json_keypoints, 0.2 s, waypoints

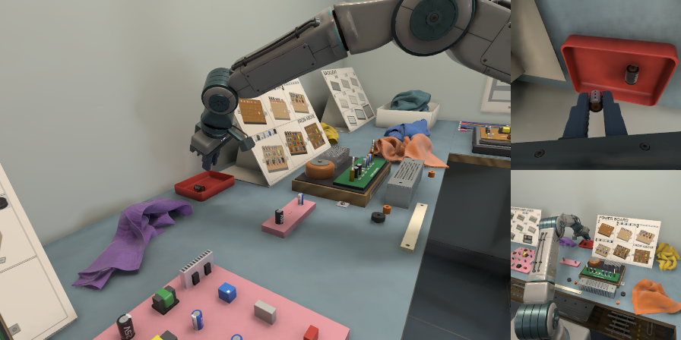R 814 166 872, 50 -26 -82, 0 95 -30, 15. Base. Camera 309 660 1105, 56 -76 -35, -81 -58 -4
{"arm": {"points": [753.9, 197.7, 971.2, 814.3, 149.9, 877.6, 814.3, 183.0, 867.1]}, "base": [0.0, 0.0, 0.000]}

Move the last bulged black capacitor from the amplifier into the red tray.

{"arm": {"points": [755.4, 195.5, 968.2, 815.7, 150.2, 873.7, 815.7, 178.5, 864.8]}}
